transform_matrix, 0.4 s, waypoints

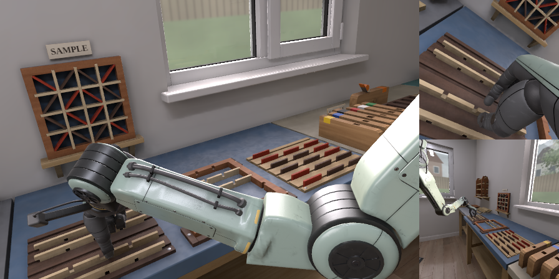R 729 4 38, 5 -2 -100, 69 -72 5, 5, tips 19 38 149, 21 74 150, 8 52 90, -14 48 79. Base. Camera 319 378 449, 36 -86 -37, -93 -36 -9
matrix: 0.719 0.693 0.053 0.729 0.694 -0.719 -0.023 0.004 0.022 0.053 -0.998 0.038; gripper: 0.005; thumb: 0.019 0.038 0.149; index: 0.021 0.074 0.150; middle: 0.008 0.052 0.090; ring: -0.014 0.048 0.079
base: 0.000 0.000 0.000

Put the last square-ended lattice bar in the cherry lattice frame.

matrix: 0.719 0.693 0.050 0.729 0.695 -0.719 -0.015 0.003 0.026 0.046 -0.999 0.024; gripper: 0.000; thumb: 0.019 0.045 0.149; index: 0.021 0.068 0.150; middle: 0.008 0.052 0.089
base: 0.000 0.000 0.001
